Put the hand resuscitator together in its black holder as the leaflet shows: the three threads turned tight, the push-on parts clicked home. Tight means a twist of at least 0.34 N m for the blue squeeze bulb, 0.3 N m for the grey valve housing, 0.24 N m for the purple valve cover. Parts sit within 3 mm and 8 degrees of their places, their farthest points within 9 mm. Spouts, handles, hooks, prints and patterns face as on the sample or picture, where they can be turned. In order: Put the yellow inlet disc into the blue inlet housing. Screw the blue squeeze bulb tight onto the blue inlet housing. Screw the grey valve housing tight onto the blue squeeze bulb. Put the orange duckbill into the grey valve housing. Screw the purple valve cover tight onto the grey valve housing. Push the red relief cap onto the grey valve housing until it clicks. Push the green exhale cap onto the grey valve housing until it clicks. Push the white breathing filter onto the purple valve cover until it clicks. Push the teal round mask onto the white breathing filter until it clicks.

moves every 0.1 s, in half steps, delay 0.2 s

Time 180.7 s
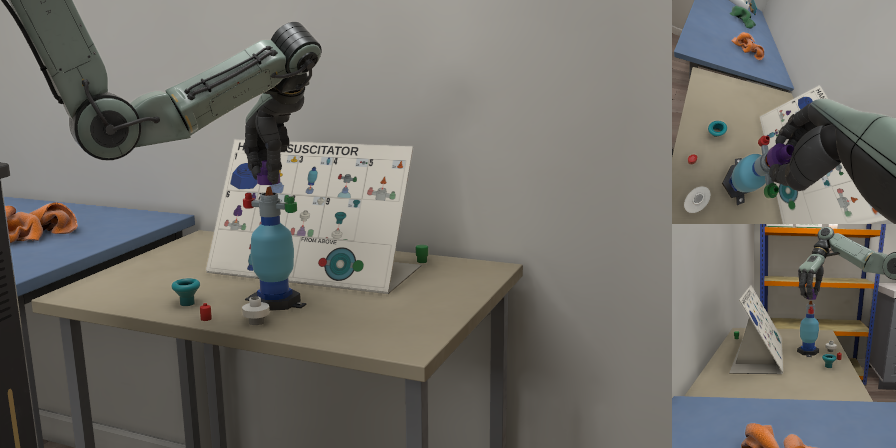C515 R466576644500600500458500591034t520529648i531581650m508583649r486551567e408543586

R499510502499498502500
R500510500
R500510500
R500510500
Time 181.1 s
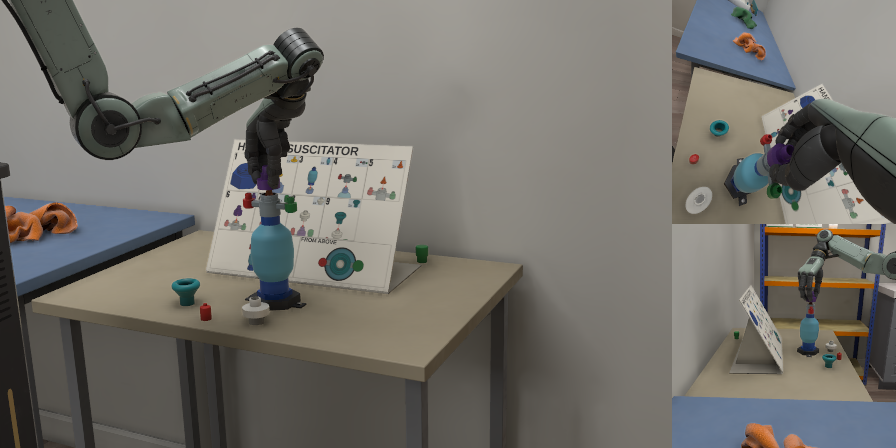C515 R466579644498600500457500590034t520529648i531581650m508583649r486551567e408543586

R500510500
R500510500
R500510500t503525493
R500510500
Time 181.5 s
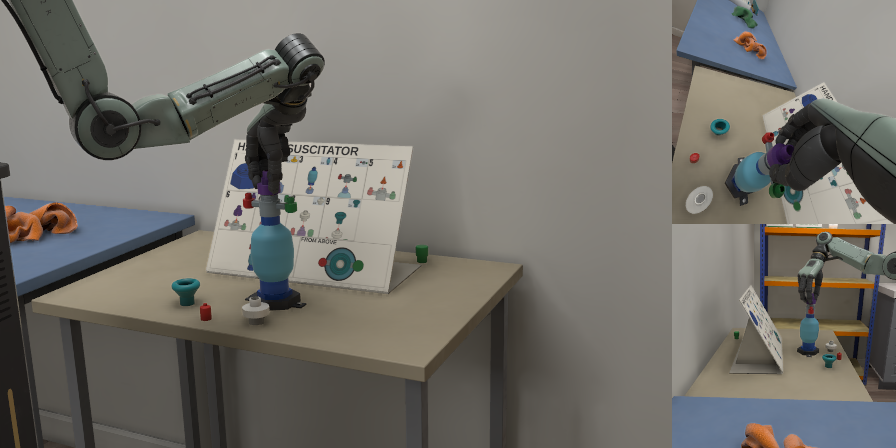C515 R466581644498600500457500590034t520529648i531581650m508583649r486551567e408544586

R500510500
R500510500
R500510500
R500500500
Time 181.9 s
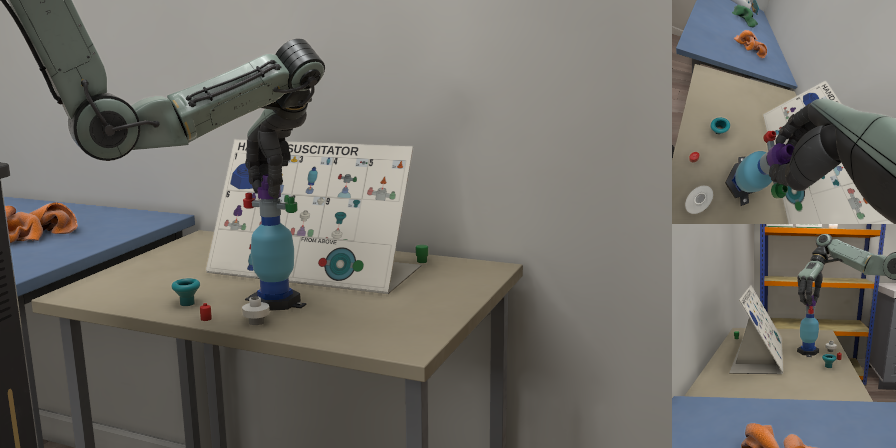C515 R466583644499600500457500590034t520529648i531581650m508583649r486551567e407544586

hold
hold
hold
hold
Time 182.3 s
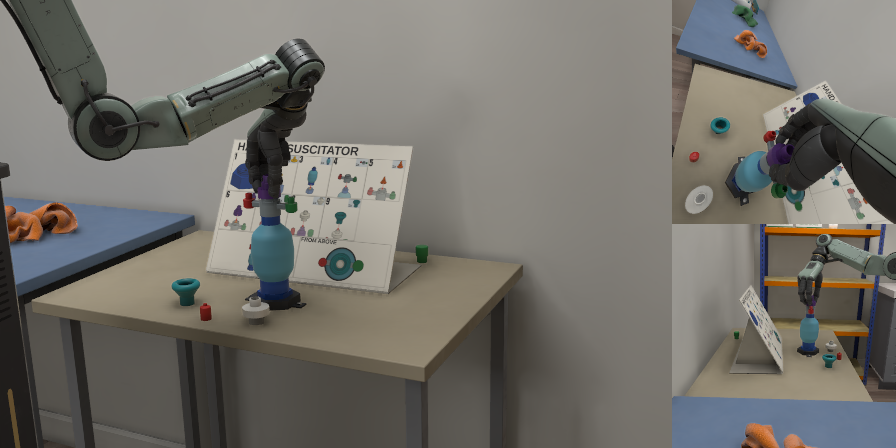C515 R466582644498600500457500590034t520529648i531581650m508583649r486551567e407544586

hold
R500502500499520502500
R500502500499544502500
R500502500500564500500
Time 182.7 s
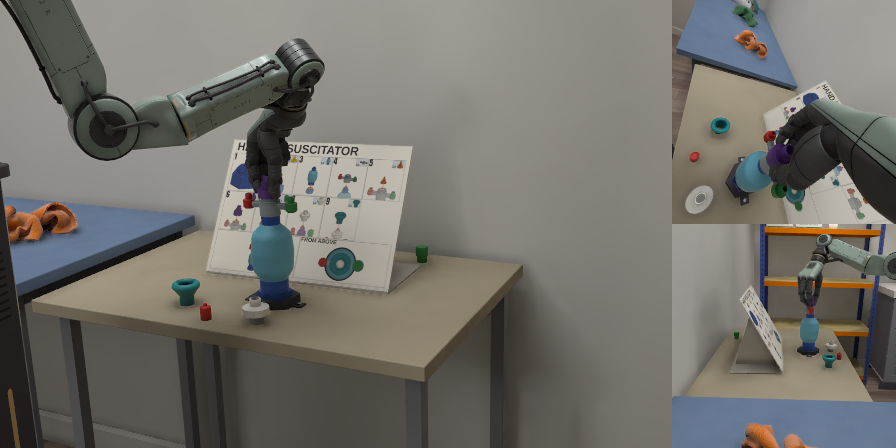C515 R466583644498600499467500594034t520529648i531581650m508583649r486551567e406544585

R500504500501578498500
R500504500501580498500
R500502500500576500500
R500502500500572500500
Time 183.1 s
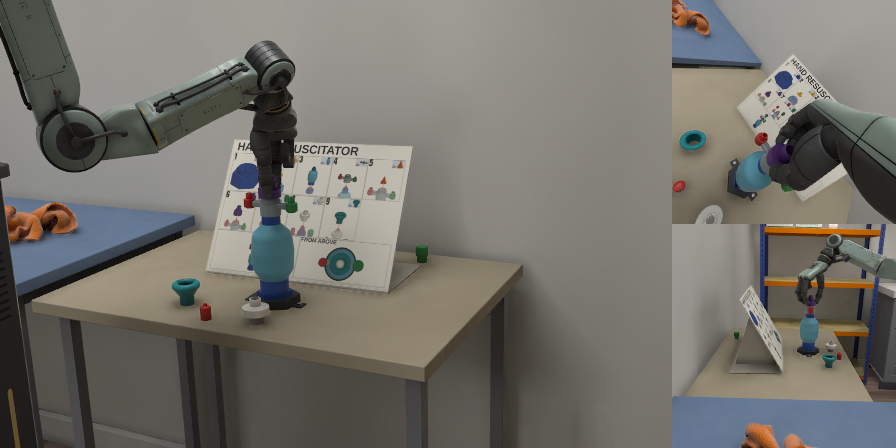C515 R466583644498600500516500599034t520529648i531581650m508583649r486551567e392548579

R500504500501568498500
R501502498501564498500
R501502498499562497500
R500504500498562499500
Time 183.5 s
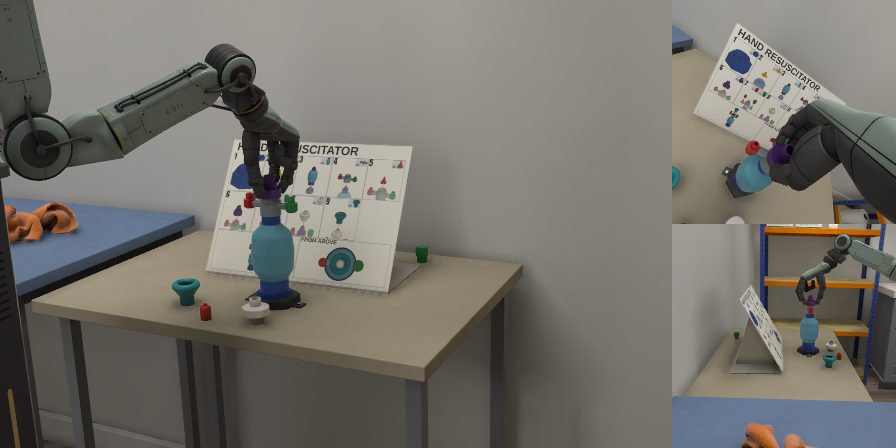C515 R466583644498600502567500574034t520529648i531581650m508583649r486551567e381549575

R500504500500560500500
R500502500501560498500
R500502500500560500500
R500504500500560500500
